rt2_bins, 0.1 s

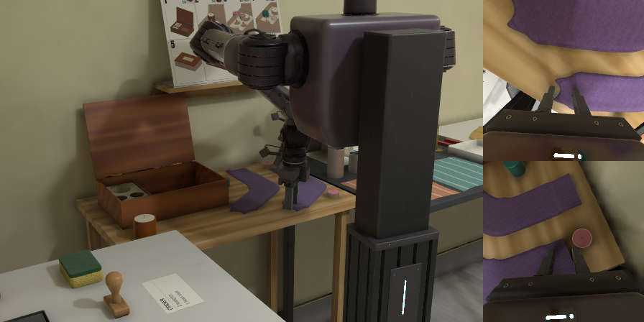R 657 -95 824, 0 46 -89, 99 -11 -6, 34. L 328 21 819, 7 0 -100, 68 -73 5, 34. Camera -1015 701 1426, 89 -35 -30, -37 -93 -1

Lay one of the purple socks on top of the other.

0 127 128 127 128 128 128 198 129 126 127 128 128 128 197
